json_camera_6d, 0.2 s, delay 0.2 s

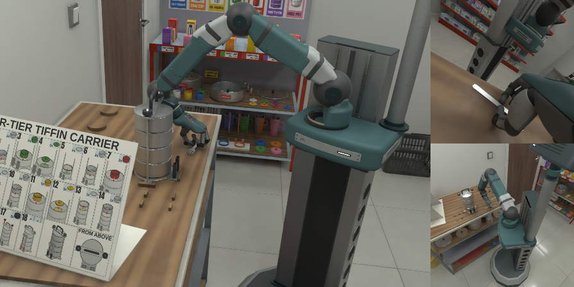R -64 15 1556, 4 85 52, 95 14 -29, 1, tips 18 33 106, 20 53 108, 7 44 66. Base. Camera 1620, 6 -89 -45
{"arm": {"position": [-0.064, 0.015, 1.556], "rotation": [0.314, -0.507, 0.803, 0.949, 0.135, -0.285], "gripper": 0.001, "thumb": [0.018, 0.033, 0.106], "index": [0.020, 0.053, 0.108], "middle": [0.007, 0.044, 0.066]}, "base": [0.000, 0.000, 0.000]}

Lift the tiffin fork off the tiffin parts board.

{"arm": {"position": [-0.063, 0.002, 1.550], "rotation": [0.313, -0.507, 0.803, 0.949, 0.134, -0.285], "gripper": 0.000, "thumb": [0.018, 0.033, 0.105], "index": [0.020, 0.050, 0.106], "middle": [0.007, 0.044, 0.066]}, "base": [0.000, 0.000, 0.000]}
